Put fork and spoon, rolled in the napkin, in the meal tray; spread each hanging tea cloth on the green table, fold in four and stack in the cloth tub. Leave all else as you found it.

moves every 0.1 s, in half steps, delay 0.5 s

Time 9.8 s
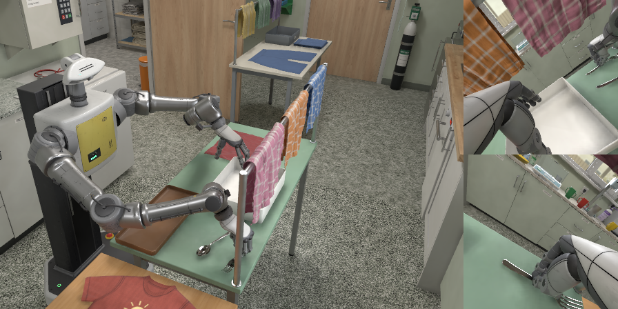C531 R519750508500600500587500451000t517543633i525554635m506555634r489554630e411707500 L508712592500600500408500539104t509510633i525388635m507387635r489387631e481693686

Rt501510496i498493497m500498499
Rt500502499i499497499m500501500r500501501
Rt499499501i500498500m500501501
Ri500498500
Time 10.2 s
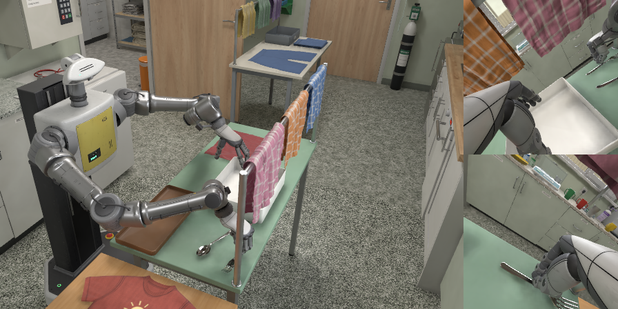C531 R519747508500600500587500451000t517544633i525554635m506555634r489555630e411706500 L508712592500600500408500539104t509510633i525388635m507387635r489387631e481693686

Rt499498500i500501500
R496498501t498489503i500513503m499495494r500496497
Rt495472504i498537504m499486473r500484481
Rt493459501i495549500m500489455r501481458
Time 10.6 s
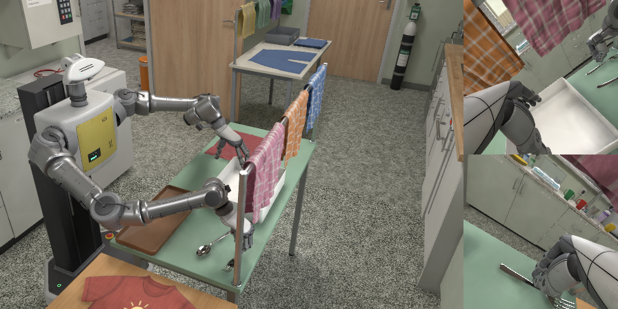C531 R519746508500600500587500451000t518544633i524555635m506555634r489556631e412705500 L508712592500600500408500539104t509510633i525388635m507387635r489387631e481693686

Rt494461498i494538498m501497457r500491449
Rt496472495i495521496r500503461
Ri496514496r500506481
Rm500502496
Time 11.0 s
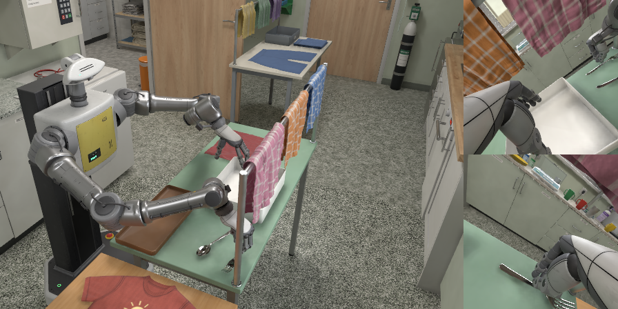C531 R519746508500600500587500451004t516537635i525561637m506552631r489554630e411705500 L508712592500600500408500539104t509510633i525388635m507387635r489387631e481693686

Rm500502497r500501498
R497498499t500502501i499494501
R495500497500498500500t501506501i499489501
R492504494500494500500t501509501i499487501
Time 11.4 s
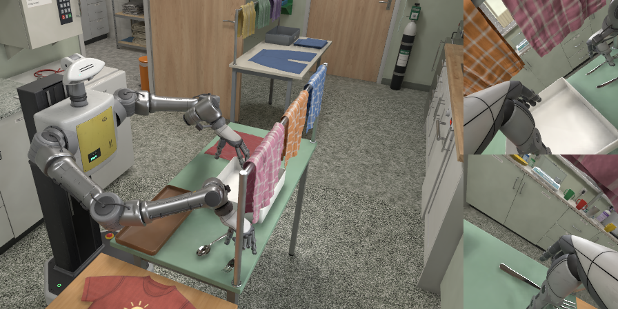C531 R519746508500600500587500451066t509493634i519606636m506545584r489542575e411705500 L508712592500600500408500539104t509510633i525388635m507387635r489387631e481693686

R489506491500492500500t502511500i500489499
R489506491500492500500t502510500i500490496
R491506492500492500500t502510498i500490493
R494502496t502510495i500490490
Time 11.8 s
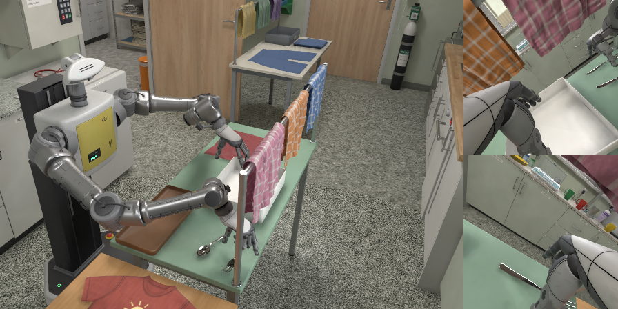C531 R519746507500600500587500451070t509491633i517608635m506547580r489543571e411705500 L508712592500600500408500539104t509510633i525388635m507387635r489387631e481693686

Rt502510491i500490491
Rt503510490i501490495
Rt502510493i501490498
Rt502509496i501490500
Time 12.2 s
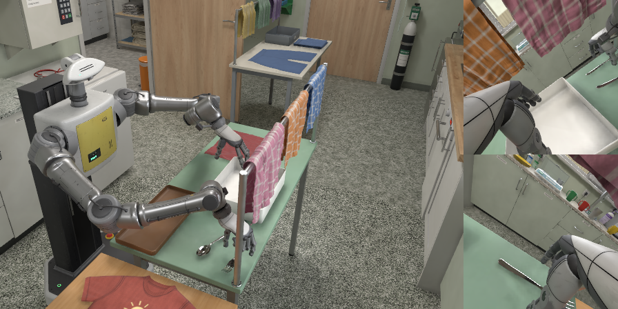C531 R517747506500600500589500455049t511504634i516592633m506547580r489543571e409707498 L508712592500600500408500539104t509510633i525388635m507387635r489387631e481693686

Rt501507499i500495500
Rt501505500i501495500
Rt501504500
Rt501505500
